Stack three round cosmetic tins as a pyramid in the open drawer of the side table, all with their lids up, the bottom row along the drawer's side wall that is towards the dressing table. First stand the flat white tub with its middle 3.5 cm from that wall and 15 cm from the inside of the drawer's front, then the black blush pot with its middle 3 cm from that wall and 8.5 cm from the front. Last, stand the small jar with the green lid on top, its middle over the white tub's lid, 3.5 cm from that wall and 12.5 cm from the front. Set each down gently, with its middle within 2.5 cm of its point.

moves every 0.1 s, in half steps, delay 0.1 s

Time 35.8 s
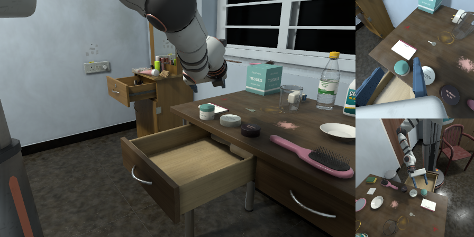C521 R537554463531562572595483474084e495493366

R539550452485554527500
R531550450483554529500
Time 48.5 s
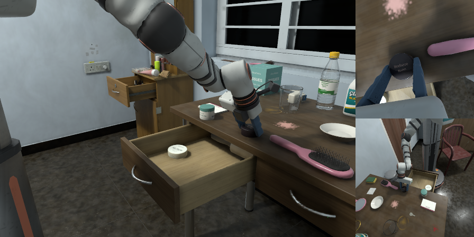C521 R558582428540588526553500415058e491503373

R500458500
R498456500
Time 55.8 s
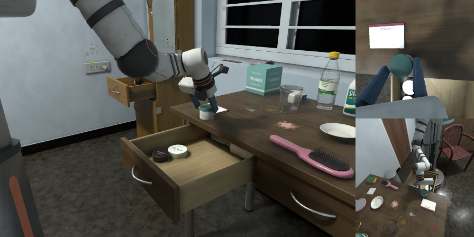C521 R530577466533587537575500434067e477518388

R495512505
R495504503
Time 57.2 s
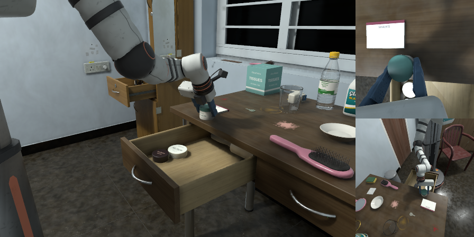C521 R530580467533586538575500434054e474519391

R498456500
R500462500
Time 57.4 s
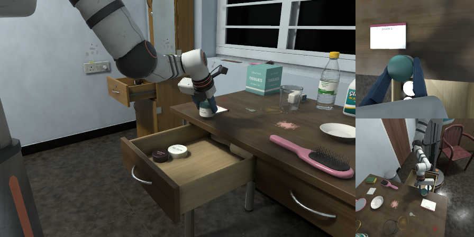C521 R530576467533586538575500434054e476518389

R498478500
hold
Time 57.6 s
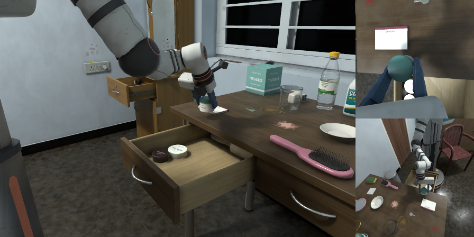C521 R530572467533586538575500434054e478517388

hold
R498498501
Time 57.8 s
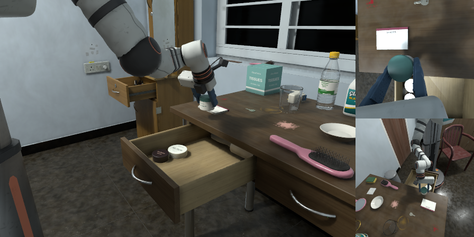C521 R530571467533586538575500434054e478517388

hold
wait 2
R480500489500498500500
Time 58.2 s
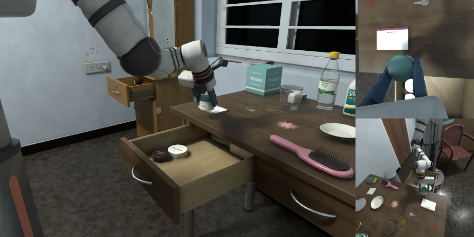C521 R530571467533586538575500434054e478517388

R458506477500494502500
R436514465499492504500
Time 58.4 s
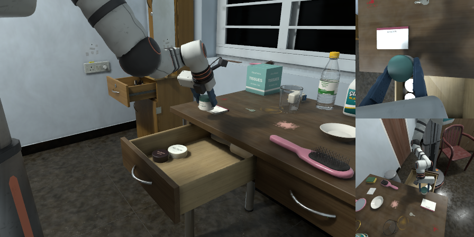C521 R528571466533586538575500434054e478517386

R424524458499490506500
R422538456497490505500
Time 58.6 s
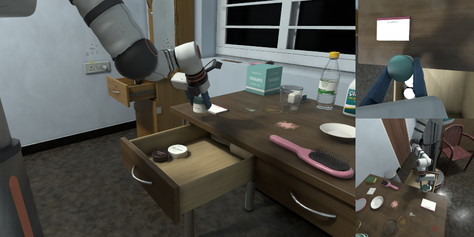C521 R522572463531587539577501437054e476517380

R428550459497490503500
R436564465499492504500
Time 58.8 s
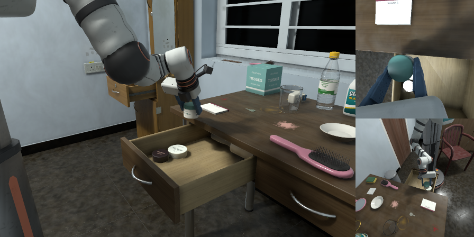C521 R513576458528588539580502440054e472518375

R445572472499494504500
R453572480499494504500
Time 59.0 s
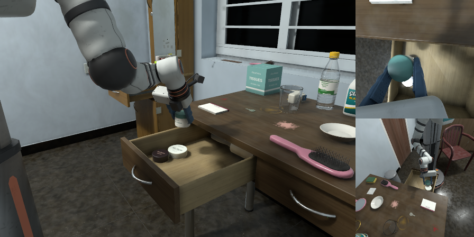C521 R506583454526588539582502442054e466521372

R462566488500496502500
R474556496500498502500
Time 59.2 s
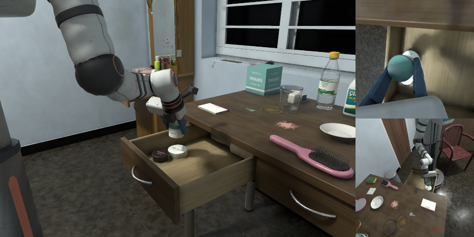C521 R501592451524589539583503444054e460523372

R483544502
R491530502
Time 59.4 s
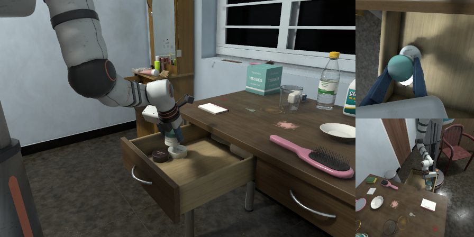C521 R498598451523589539583503445054e456524374

R496518501
R498510500
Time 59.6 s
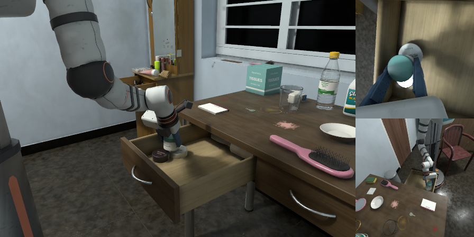C521 R497602451523589539583503445054e455525376

R498506500
R500504502
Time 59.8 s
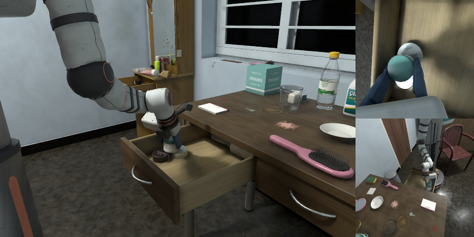C521 R497604451523589539583503445054e455525377

hold
hold
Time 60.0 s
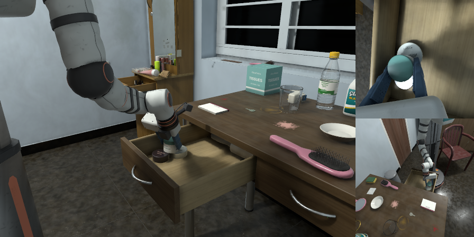C521 R497604451523589540583504445054e455525377

R498502500498500500510
R498502500498500500507
